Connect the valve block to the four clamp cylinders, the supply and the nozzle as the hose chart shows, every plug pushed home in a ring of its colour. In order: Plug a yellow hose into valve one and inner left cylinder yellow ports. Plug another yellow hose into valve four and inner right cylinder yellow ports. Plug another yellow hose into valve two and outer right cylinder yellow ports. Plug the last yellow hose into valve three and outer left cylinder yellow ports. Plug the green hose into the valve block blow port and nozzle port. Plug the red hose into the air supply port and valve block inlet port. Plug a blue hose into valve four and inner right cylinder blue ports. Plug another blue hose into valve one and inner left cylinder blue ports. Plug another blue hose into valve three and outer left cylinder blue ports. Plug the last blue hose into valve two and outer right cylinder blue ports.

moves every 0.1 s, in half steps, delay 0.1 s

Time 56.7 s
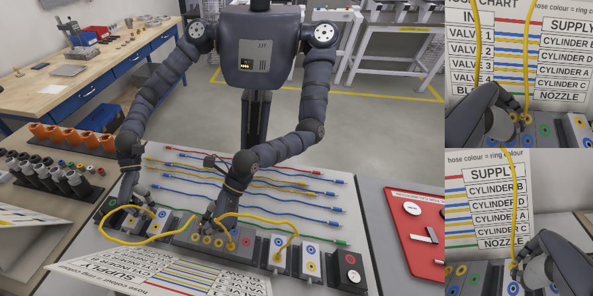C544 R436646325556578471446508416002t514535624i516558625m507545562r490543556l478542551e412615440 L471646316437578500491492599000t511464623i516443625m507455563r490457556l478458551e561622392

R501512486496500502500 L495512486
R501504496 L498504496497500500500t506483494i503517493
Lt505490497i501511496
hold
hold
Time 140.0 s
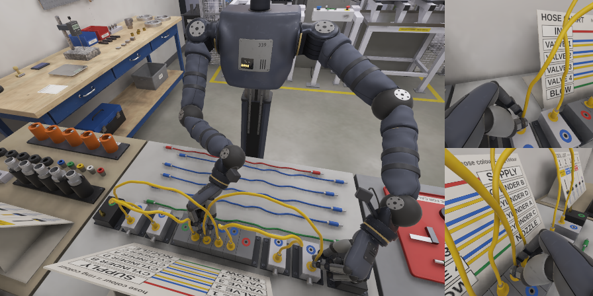C544 R477647315509579439402497481000t516538625i516554626m506544568r490541560l479540555e458623417 L549646295436575516528503596000t515462625i516447626m507456569r491460561l479460555e613592382

Rm500500497r500501497l500501498 Li505525489m500500497l500500498
Lm500500497r500499497l500499498
Rm500500497r500501498l500501498
Lm500499497l500499498
R500516497503500502500 L500518500498500499500r499499499
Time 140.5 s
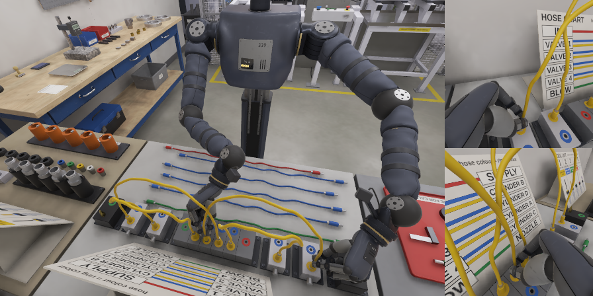C544 R477647315509579439402497481000t516538625i516554626m506544563r490542557l478542552e458623418 L549646295436575516528504596000t515462625i516447626m507456564r491459557l479459552e613592382

R502524497502500507500m500501499r499501499e501498498 L500526500494502501500
R502534497502500511500 L502534501490502503500
R501542496500500513500 L503542502489500502500r500499499l500499499
R501546496502500511500 L503548502490500500500
R501544496504502508500 L501542498
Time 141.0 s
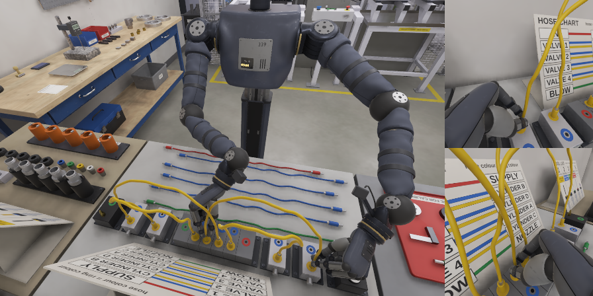C544 R478648315503578437403487481000t516538625i516554626m506545562r489542556l478542551e459623417 L549648296433574508527514595000t516463625i516447626m507455563r490458556l478458551e614597385

R499538494 L500538500
R496538492 L498538499
R494538491507500500500 L498538496
R492538494 L499538492
R491538498 L502538491
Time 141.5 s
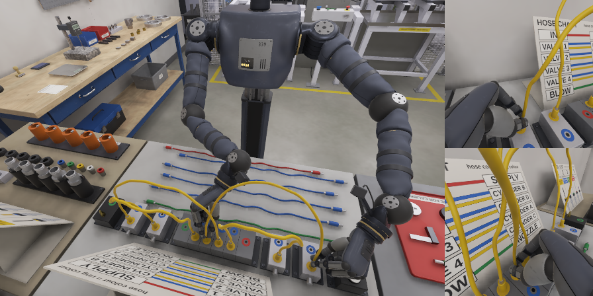C544 R478648315501577437403486481000t516538625i516554626m506545562r489542556l478542551e460623417 L549648296433574508527515595000t516462625i516447626m507455563r490458556l478458550e614597385

R493538500 L505538494
R496534499508502499500 L505534496504500495500
R494526495509502494500 L501526496508500493500
R495518494508500489500 L498518496512500494500
R495514494507500490500 L500514497512500494500
